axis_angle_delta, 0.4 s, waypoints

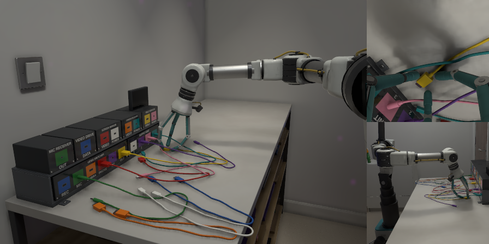R 665 -424 17, 33 8 -94, -43 90 -8, 33, tips 0 -24 199, 18 11 198, -21 12 200. Base. Camera 199 549 393, 37 -89 -25, -93 -38 -1

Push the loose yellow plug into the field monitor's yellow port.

position: 0.0 0.0 -1.1; rotation: -0.49 0.51 0.70 0.7; gripper: 1.9; thumb: 0.0 0.7 0.0; index: -0.6 -0.4 0.1; middle: 0.7 -0.5 0.0
base: 0.0 0.0 0.0
